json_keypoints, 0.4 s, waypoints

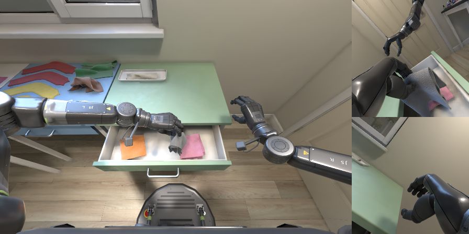R 471 -260 860, 71 12 -70, 69 12 72, 45, tips 15 17 124, 21 77 125, 4 77 126, -13 77 121, -27 79 109. L 381 0 802, 0 -46 -89, 0 89 -46, 7, tips 15 -41 122, 21 -63 126, 4 -62 125, -13 -57 122, -27 -58 109. Base. Head 0 48. Camera 129 -1 1290, 58 0 -82, 0 -100 0
{"right": {"points": [386.5, -274.8, 944.0, 448.8, -263.7, 837.0, 493.7, -256.0, 883.9], "thumb": [14.8, 16.6, 124.3], "index": [21.4, 77.2, 125.3], "middle": [3.9, 76.8, 125.7], "ring": [-12.9, 77.2, 121.3], "little": [-27.3, 79.2, 109.3]}, "left": {"points": [380.8, 55.6, 908.6, 380.9, 12.4, 795.8, 380.9, -11.7, 808.4], "thumb": [15.4, -40.6, 122.2], "index": [21.2, -63.0, 125.9], "middle": [4.2, -62.5, 125.2], "ring": [-12.9, -57.0, 121.5], "little": [-27.3, -58.3, 109.3]}, "base": [0.0, 0.0, 0.000], "head": [0.000, 0.837]}

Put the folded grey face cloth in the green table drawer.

{"right": {"points": [386.6, -274.3, 944.2, 448.9, -263.2, 837.0, 494.0, -255.5, 884.2], "thumb": [14.9, 16.8, 124.3], "index": [21.4, 76.5, 125.3], "middle": [3.9, 76.0, 125.6], "ring": [-12.9, 77.3, 121.4], "little": [-27.4, 78.5, 109.3]}, "left": {"points": [380.3, 54.5, 886.4, 380.5, 7.8, 775.4, 380.4, -9.9, 784.6], "thumb": [17.4, -51.7, 117.2], "index": [20.1, -51.6, 122.2], "middle": [3.8, -57.5, 122.8], "ring": [-12.8, -56.5, 121.4], "little": [-27.3, -58.2, 109.3]}, "base": [0.3, 0.0, 0.000], "head": [-0.002, 0.837]}
